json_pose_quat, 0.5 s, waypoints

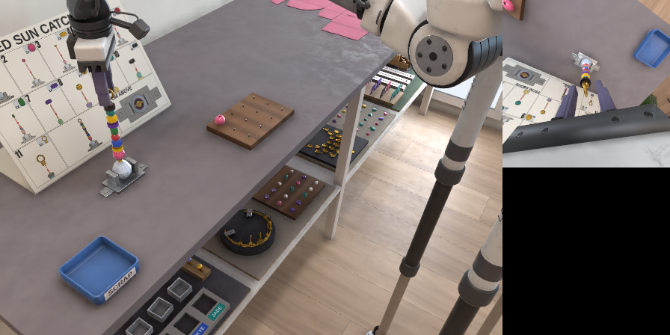R 824 -2 220, -1 0 -100, -24 97 0, 34. Camera 448 711 696, 10 -75 -65, -99 -16 3
{"arm": {"position": [0.824, -0.002, 0.220], "rotation": [0.003, 0.121, -0.993, -0.001], "gripper": 0.034}}

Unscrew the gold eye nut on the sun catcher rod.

{"arm": {"position": [0.825, -0.003, 0.219], "rotation": [0.001, -0.398, -0.917, 0.001]}}
